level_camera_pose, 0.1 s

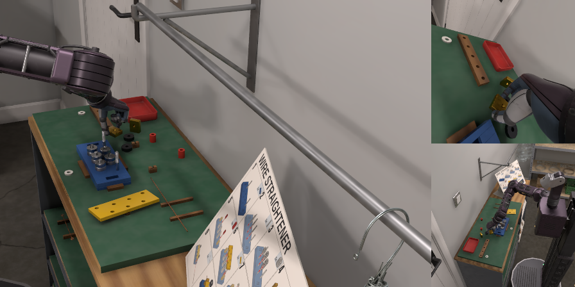R -256 781 1516, 0 100 0, 59 0 81, 15, tips 13 20 104, 13 57 105, 6 37 57, -8 34 51, -17 33 46. Base. Camera 841, 1 47 88, 100 -3 0
R436695629500600500559500581015t500500500i500500500m500500500r500500500l500500500 B500500500

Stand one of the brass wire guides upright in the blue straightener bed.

R444695621500600500575500567000t501513497i502488497m500500497r500500498l500500498
